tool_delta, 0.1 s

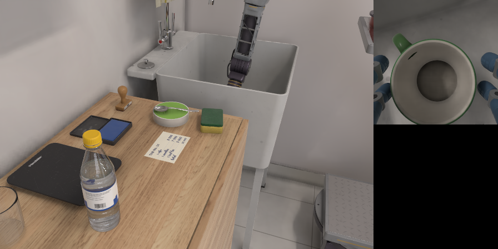R 166 739 1199, -28 84 -46, -81 4 58, 103, tips 19 -60 147, 18 59 147, -18 59 147, -18 -59 147. Base. Camera 1359, 1 53 85, 100 -2 0

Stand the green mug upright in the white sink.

R500500500500500500503t500499500i500502500m500501500r500498500 B500500500
